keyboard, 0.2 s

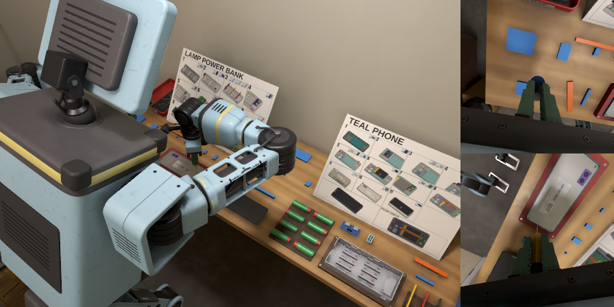R -129 964 839, -1 100 0, -14 0 99, 13. L -388 987 1085, 0 100 0, 81 0 -59, 10. Base. Camera 1075, -1 75 67, 100 1 0

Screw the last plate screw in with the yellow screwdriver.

R> d8 w11 q23 x13 L> x9
